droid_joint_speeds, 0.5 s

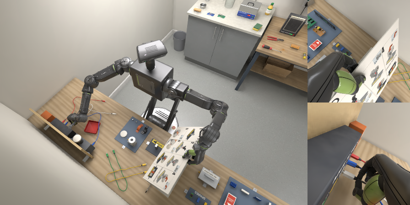R joints 73 39 -95 64 33 -86 130, 605 -447 58, 24 -23 -94, 2 -97 24, 0, tips 18 38 106, 19 52 108, 6 43 68, -10 40 60, -21 40 55. L joints 5 96 27 87 -79 93 -105, 413 503 404, 22 -66 -72, -49 -71 50, 0, tips 22 -46 121, 23 -59 124, 6 -52 122, -10 -43 56, -22 -42 51. Torso joints 438. Base. Camera 680 542 1364, -41 -34 -85, -57 82 -5

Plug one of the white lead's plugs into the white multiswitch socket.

[0.00, -0.03, 0.01, -0.04, 0.00, 0.01, -0.02, 0.99, 0.000, 0.000, 0.000, 0.000, 0.000, 0.000, 0.000, 0.002, -0.007, -0.002, 0.003, -0.004, -0.001, 0.003, -0.005, 0.00, 0.00, 0.00, 0.00, 0.00, 0.00, 0.00, 1.00, 0.000, 0.000, 0.000, 0.000, 0.000, 0.000, 0.000, 0.000, 0.000, 0.000, 0.000, 0.000, 0.000, 0.000, 0.000, 0.000, 0.000, 0.000, 0.000]
